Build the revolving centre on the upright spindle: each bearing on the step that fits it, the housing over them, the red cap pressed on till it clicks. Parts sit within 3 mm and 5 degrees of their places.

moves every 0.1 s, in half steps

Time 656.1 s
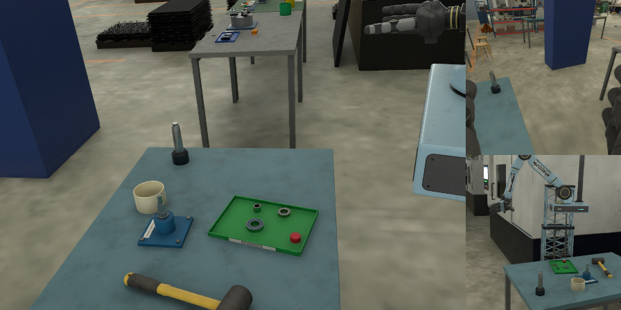C528 R607574574417513554555507583152t500408676i530590678m500590678r470590678e647457500

hold
Ri500503499r500503499
Ri500513494r500513494
Ri500520490r500520490
Ri500527483r500527483
Ri500521485r500521485
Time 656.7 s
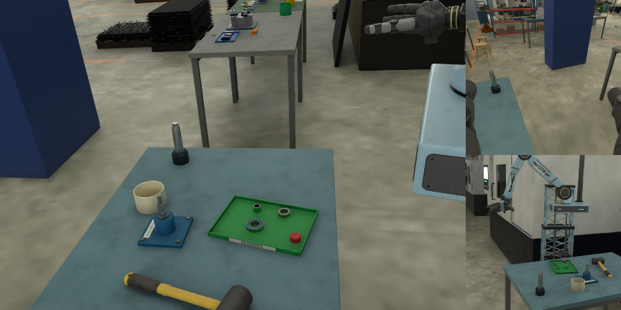C528 R607574574417513554555507583152t500407676i530614665m500590678r470614665e646457500

Ri500514489r500514489
Ri500507494r500507494
hold
hold
R488504506t500504500m500497500
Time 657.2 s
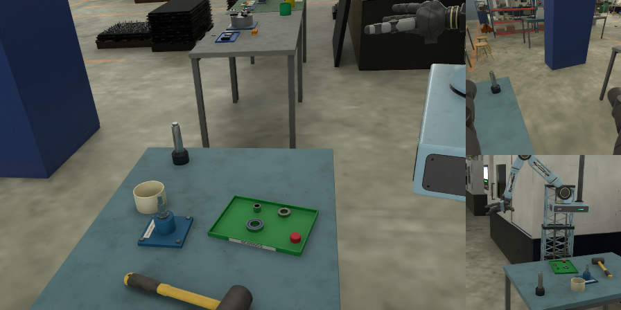C528 R607574574417513554555507583152t500408676i530624657m500590678r470624657e646457500

R475514513t500507500m500493500
R447524519498502498500t500510500m500490500
R422532517495502495500t500510499m500490499
R400534508492504492500t500509499m500490499
R392532498489506487500t500508500m500490500
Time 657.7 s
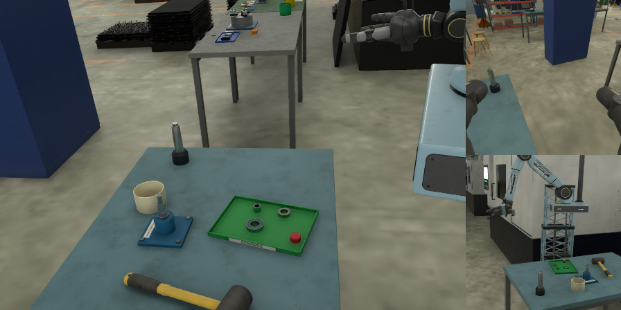C528 R589581578418518554556508582129t500422676i530625657m500574678r470625657e639459505

R390528487487508485500t500507500m500490500
R390526479486508482500t500506500m500489500
R389524473484510480500t500507500m500489500
R390522469482510479500t500507500m500495500
R392522463482510479500t500508499m500495500
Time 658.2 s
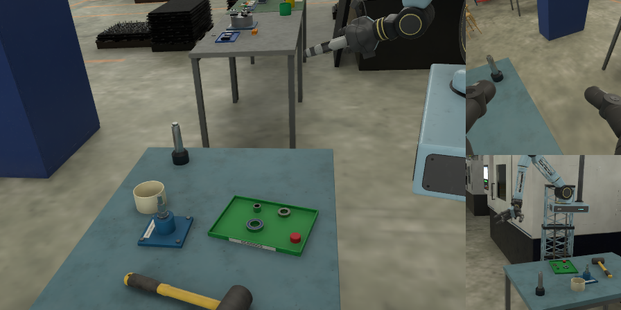C528 R561589572427538557564510576106t500431676i530625657m500561678r470625657e619452503

R394522459484508480500t500508499
R395520456484508480500t500499500i500499501m500494500r500499501
R397520450484508482500t500508501i500495505m500481499r500495505
R402520445484510482500t500501500i500501500m500501500r500501500
R407520442484508482500t500504500i500501499m500506500r500501499
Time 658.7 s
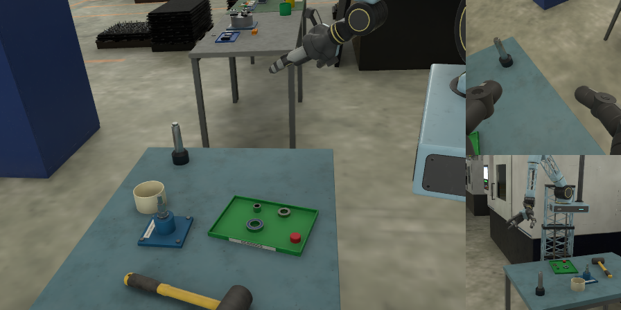C528 R535595560439557555571510569090t500438676i530624658m500552678r470624658e596445496

R410518438484508482500t500504499m500507500e427480459
R411522432484508480500t500502500i500502498m500504500r500502498e444486467
R416522427484510480500e453490473
R422522427484508482500e452494477
R431522427485508484500e448496476
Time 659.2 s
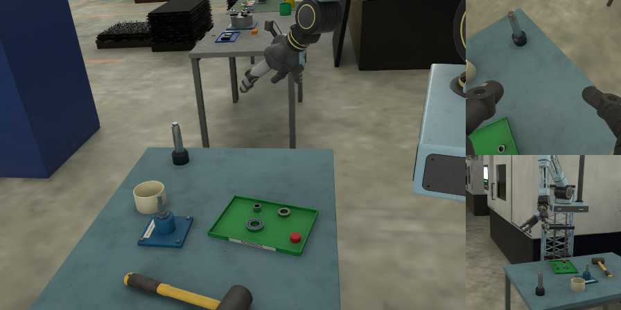C528 R513601542453573550577508563095t500440676i530623659m500558678r470623659e581442488

R437524426485508484500e444500475
R442526423486508482500e440502474
R448528422486508482500e439504472
R452530421485508484500e437506471
R458532423485508484500e438510474
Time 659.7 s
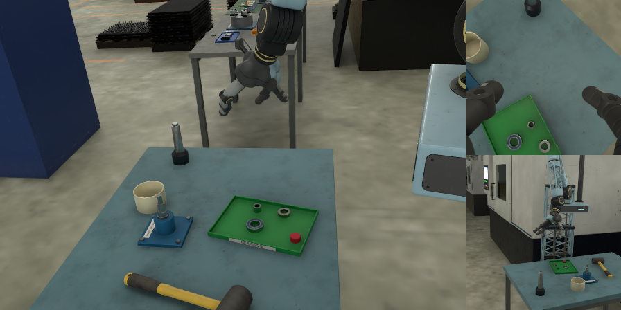C528 R500608522467584542583504556095t500440676i530623659m500558678r470623659e566443481

R465534420487508485500e441512478
R471538420487508485500e441516480
R478546415485508484500e431520472
R486554411483508484500e424524464
R498562409485506484500e428532475
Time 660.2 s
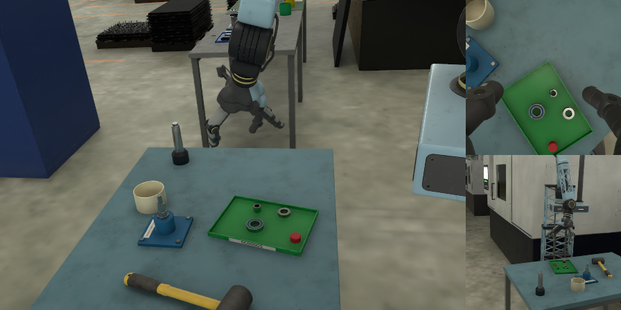C528 R493620499482593532586499550095t500440676i530623659m500558678r470623659e549447475

R511568416489506487500
R527572428492504490500
R536572443493502494500
R536558461
R528538478
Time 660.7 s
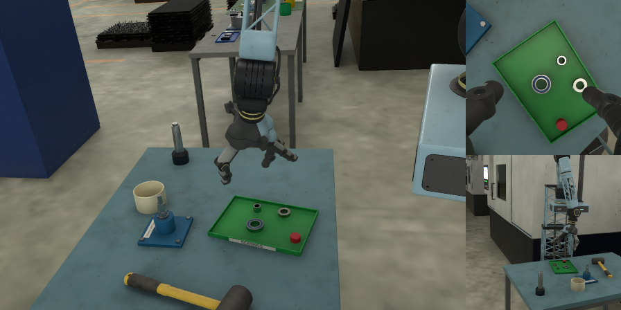C528 R500637484488595528588497548095t500440676i530623659m500558678r470623659e537460480

R517518489
hold
hold
hold
hold
R500502500i500502498m500499500r500502498
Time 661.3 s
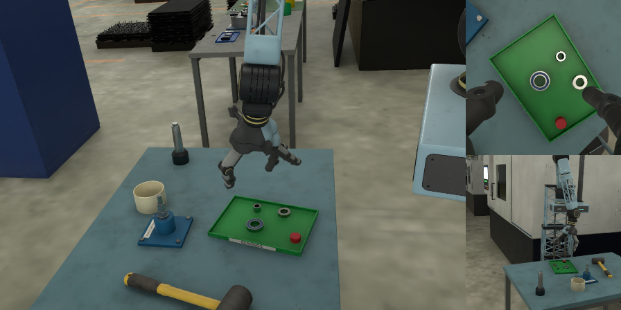C528 R502639483488595528588497548095t500440676i530623659m500558678r470623659e537462483

R500512500t500504500m500496500
R500526498t500507500m500493500
R500544498t500510500m500490500
R503560497t500509499m500489496
R503572497t500508496m500488490
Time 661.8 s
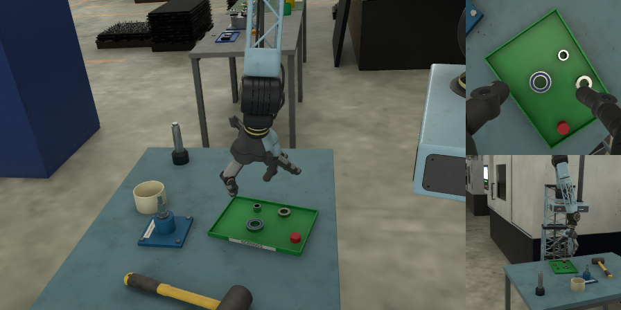C528 R502647483488595528588497548076t500448676i530622659m500548677r470622659e533471488

R501578496t500509491m500493493
R500574498t500508490m500496492
R502566498m500496493
R502548500t500504494m500497494
R502532500t500502496
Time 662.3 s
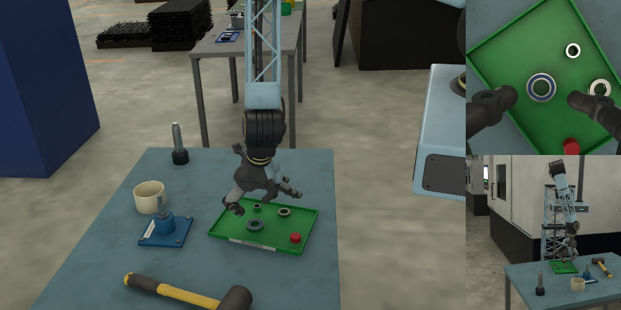C528 R502665482488595528587497548053t500460665i530622659m500536664r470622659e527490497

R500516500t500501496
Rt500500502i500502498m500497499r500502498
Rt500502503i500499500m500492497r500499500
Rt500500499i500503497m500501500r500503497
R500500500m500503501
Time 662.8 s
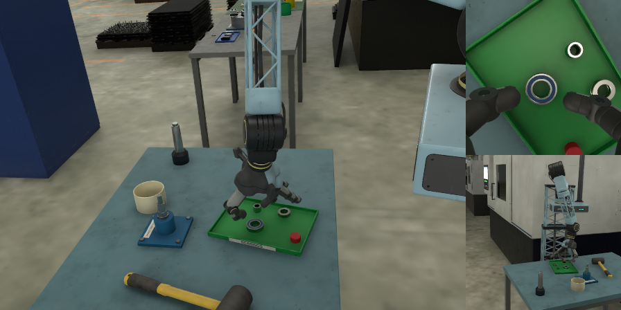C528 R502667482488595528588497548046t500462663i530619662m500532661r470619662e527492498

R500510500i500505496r500505496
R500520500i500505496r500505496
R500530500i500504496r500504496
R500536500i500502498r500502498
R500536500i500503497r500503497
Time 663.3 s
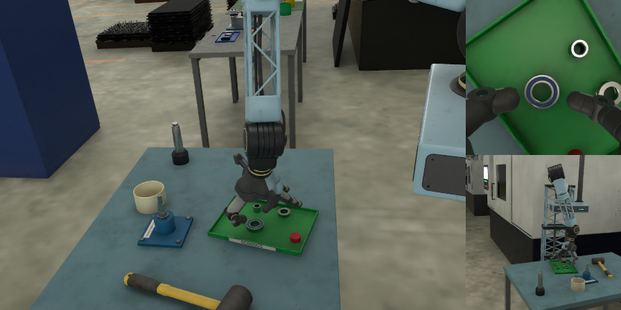C528 R502671482488595528587497548051t500462661i530622659m500536663r470622659e525498500

R500530500
R500524500
R500518500
R500512500
hold
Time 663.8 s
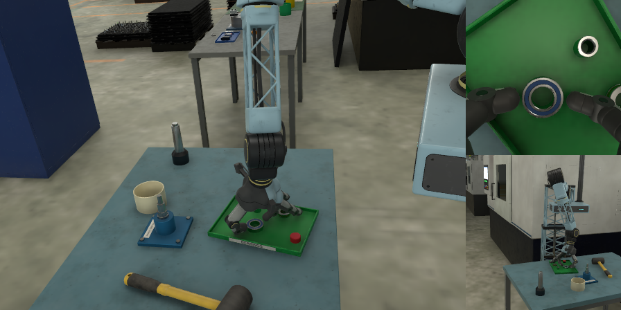C528 R502679482488595528587497548051t500462661i530622659m500536663r470622659e524504501

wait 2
Rt500504497i500502498m500497497r500502498
Rt500505497m500495497
hold
Rm500496499
Rm500495500
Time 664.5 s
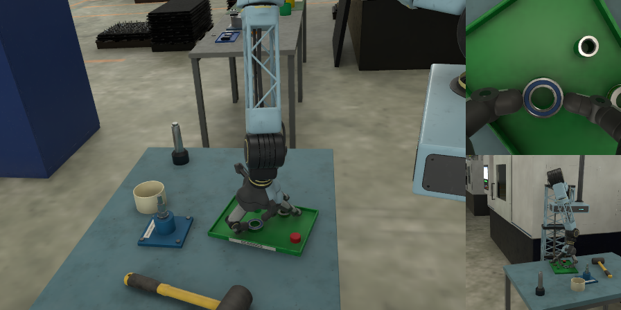C528 R502679482488595528588497548042t500466657i530622660m500531660r470622660e524504502

Rt500501500m500495500
Rt500505500m500495500
Rt500504499m500496498
Rt500510497i500499500m500486494r500499500
Rt500515494i500496503m500477488r500496503
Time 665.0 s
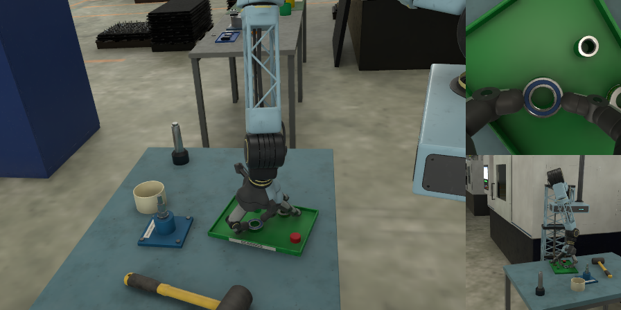C528 R502678482488595528587497548038t500467658i530619662m500529661r470619662e524504502

Rt500517493i500493505m500474486r500493505
R500500500i500495504r500495504
R500498500i500497502r500496503
R500494500t500517492i500499501r500496503
R500486500
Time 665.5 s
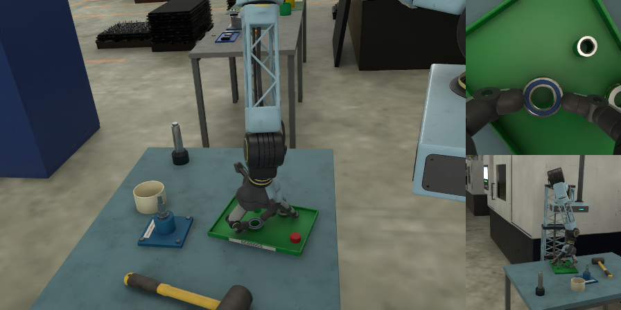C528 R502678482489595528587496548038t500467659i530610669m500529660r470612668e524504501

R500476500i500497502r500496502
R496462499i500498501
R492448498
R476434499500496500500i500498501r500494503
R453424498500490498500i500496502r500492504e500416447
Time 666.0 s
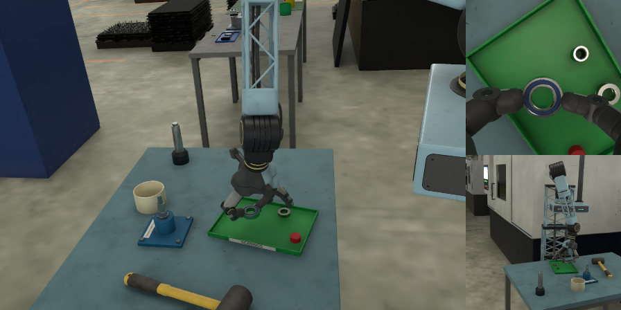C528 R499665482487595527587497550038t500467659i530606671m500529660r470605672e525492497

R430424494500486498500r500492504e491416430
R416432491500484500500i500496502r500493503
R408442491500484500500i500496502m500474487r500494503
R402450490500484500500i500496502
R397458491500484500500i500496502
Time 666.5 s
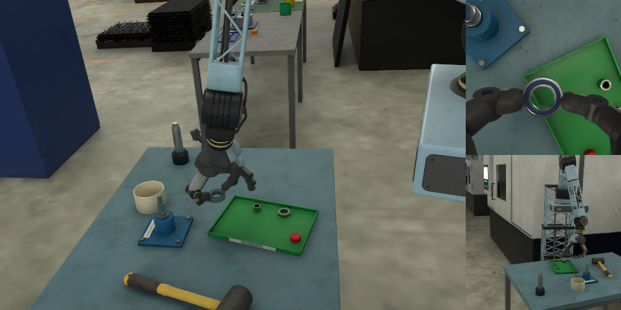C528 R476649480484595525579497562038t500467659i530600674m500529660r470595676e521475478

R396464488500482500500
R397470491500484500500i500497501e474492451
R401476492500486500500e481504475
R417486493500492500500i500497501e486514497
R438494494
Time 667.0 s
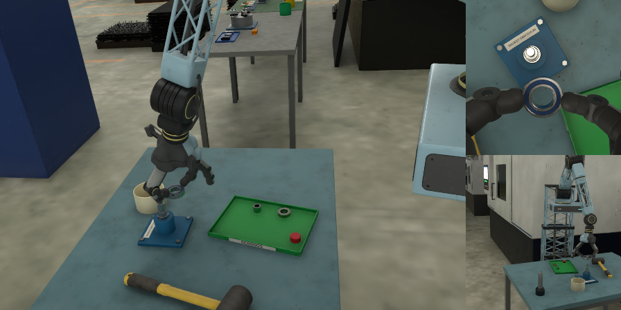C528 R452643478482596523571496570038t500467659i530596676m500529660r470595676e515473467

R464498496
R486500499
hold
hold
R487498513500498502500
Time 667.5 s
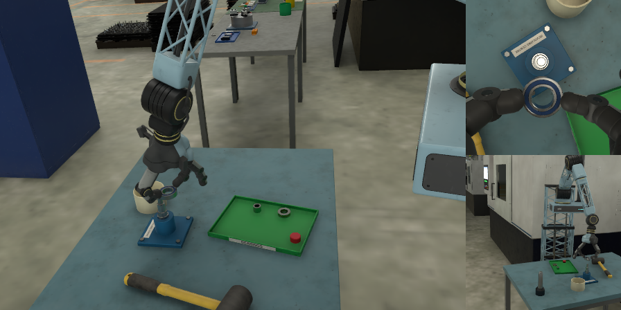C528 R448643478482595523571497570038t500467659i530595676m500529660r470595676e514475468

R471500526
R463512535498500502500
R466524533
R479536520498500502500
R492542506
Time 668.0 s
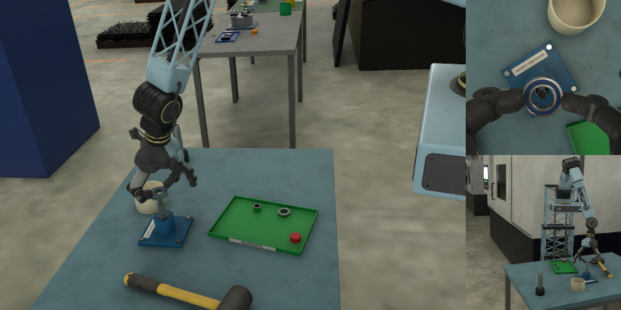C528 R441649485481596522571499570038t500467659i530595676m500529660r470595676e513483475

R500546500
R500544498
R500536500
R502528500
hold
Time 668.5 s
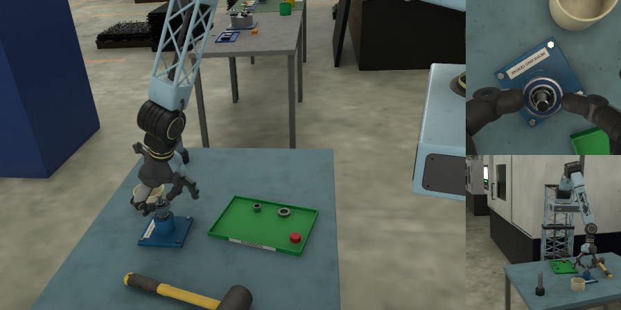C528 R441659485480596522571499570038t500467659i530595676m500529660r470595676e509490474

hold
hold
R500500500
hold
R500502500
R500504500500500498500
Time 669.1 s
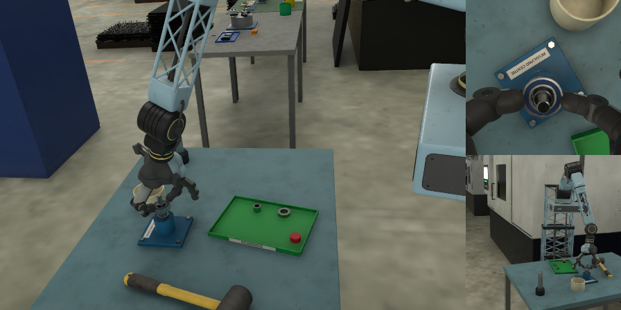C528 R441659485480596522571499570038t500467659i530595676m500529660r470595676e508491474

R500512498
R500518498
R502520498
R502522500
R502530500t500518491m500475489
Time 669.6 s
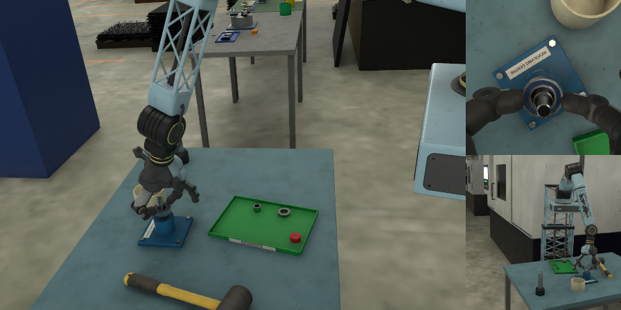C528 R441661484481596522571498571038t500468658i530595676m500529659r470595676e507493474

R502536500t500517493m500474488
R504542501
R504544501
hold
hold
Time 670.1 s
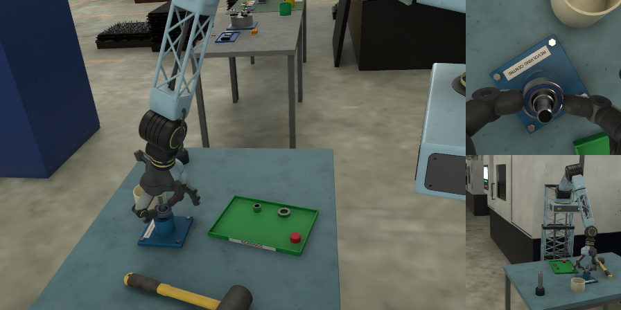C528 R441664485481595522571498571039t500467657i530595676m500530656r470595676e506495473

R500526498m500474492
R498516498
R500516498
R500516498
hold
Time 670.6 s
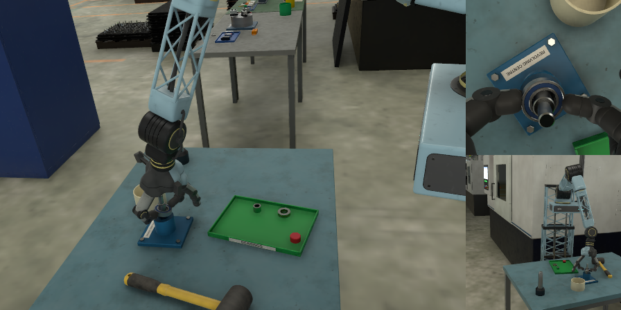C528 R441664485481596522571497570039t500468657i530595676m500530657r470595676e506496473

hold
R500508498t500509497m500486497
R500502498t500499500m500499500
R498502498
R498498498t500499500m500500499
R498488498496504499500t500499500m500500501
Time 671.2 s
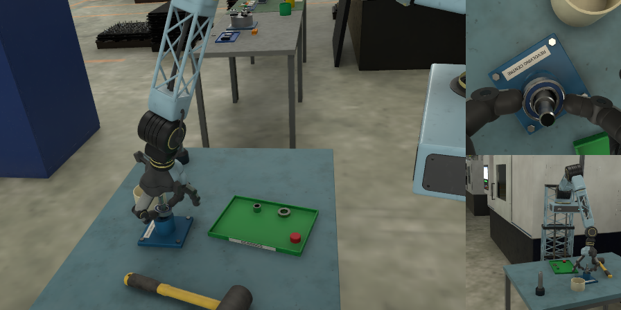C528 R441664484481596522571498571042t500466657i530595676m500532657r470595676e506495474

R498476500493510496500t500498500
R497470503490514491500t500496502m500502506
R498472502488516489500t500496504i500508496m500503505r500509496
R500484500492512492500i500518490m500503503r500517491
Rt500498502i500520488m500502501r500518489
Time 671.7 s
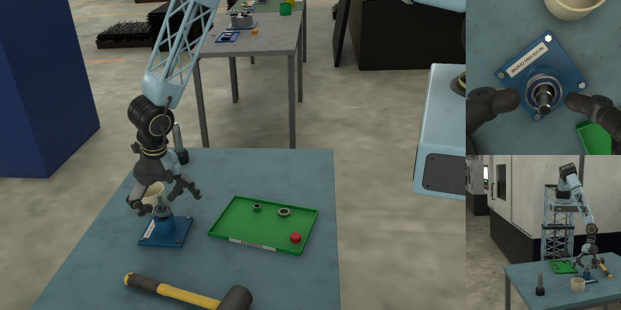C528 R441658484490598517578498563049t500462660i530603672m500534662r470603673e512495483

R500500498498500500500i500518488m500502501r500515490
Ri500513490r500514490
R500500502i500508493r500510492
Rt500502497i500505496m500499497r500507494
R500500500496506499500t500506497m500495497
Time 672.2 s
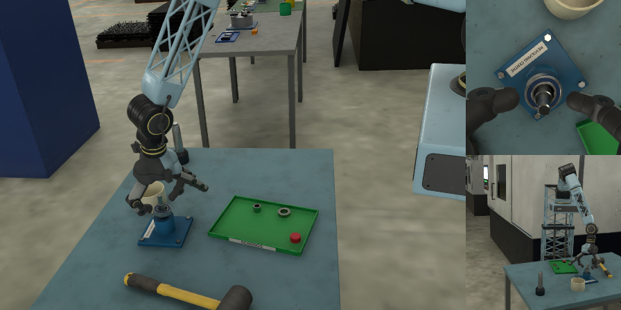C528 R441658484490598516578498563050t500462661i530623658m500536663r470623659e513495484

R500500500493514496500t500509497m500492497
R502502502489520495500t500510498m500490499
R500502502485524494500m500495500
R500504502485526493500t500506500m500495500
R500504502485524493500t500502500m500498499r500499500
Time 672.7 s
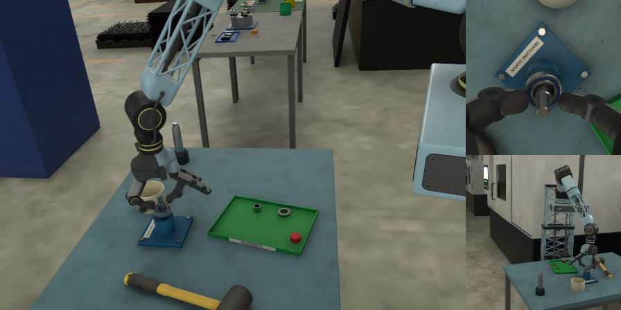C528 R441658484496600507588500548029t500473657i530625657m500526660r470624657e516500491

R500502500487522493500t500506498i500497503m500491496r500495504
R500502500489518495500t500499500i500500499m500498500r500501499
R500506500t500500499i500500499m500497500r500502499
R500510502498504500500t500505498i500497502m500492497r500496503
R500514498t500500501i500502499m500502501r500501499
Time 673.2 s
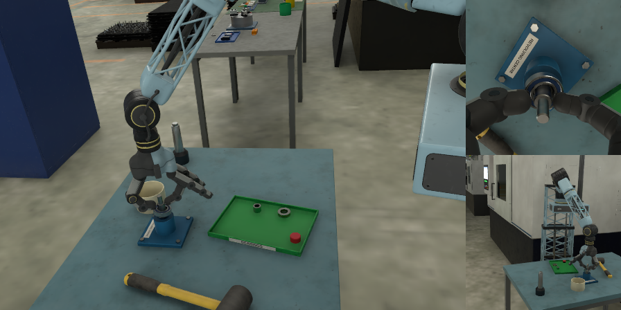C528 R441660484500600500593500536020t500476656i530623658m500519658r470623658e518505496

R500514498
R502518498m500506503r500504497
R502522500t500497502m500503501e491512494
R502526500m500501501
R502534500t500497503
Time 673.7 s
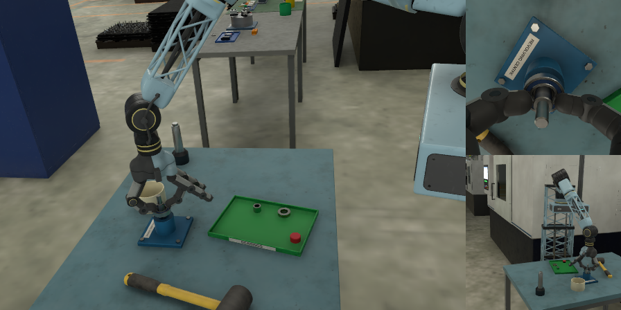C528 R441662484499600500593501536023t500476655i530625657m500522658r470625656e517507495

R504540501t500497504m500501503
R504542501t500499502m500501502r500499501
R504538501t500502501i500497503m500497501r500496503
R504532501t500505500i500493506m500493500r500492506
R504522501t500507500i500491508m500491500r500493506
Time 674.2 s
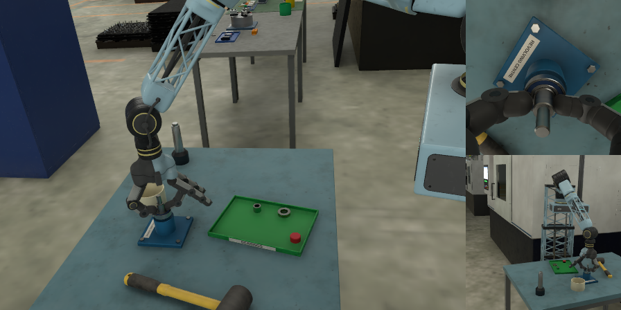C528 R440664484499600500593501536020t500477654i530623658m500520654r470622659e516508495

R506512501i500492506m500492500r500492506
R504502501t500504501i500492506m500494501r500492506
R502498500t500501502i500492505m500499502r500492506
R502498500t500500501m500501502r500492505
Rt500499501i500501499m500502502r500492505
